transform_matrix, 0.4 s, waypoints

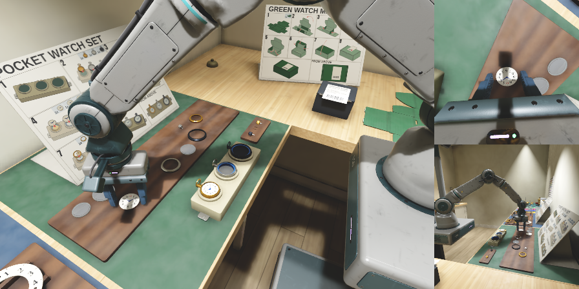R 611 232 28, 0 0 -100, 87 49 0, 54. Base. Camera 300 467 468, 31 -71 -64, -91 -41 2
matrix: -0.487 0.874 0.000 0.611 0.874 0.487 0.004 0.232 0.004 0.002 -1.000 0.028; gripper: 0.054
base: 0.000 0.000 0.000

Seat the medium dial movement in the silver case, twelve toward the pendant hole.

matrix: -0.486 0.874 0.000 0.611 0.874 0.486 0.004 0.232 0.003 0.002 -1.000 0.027; gripper: 0.039
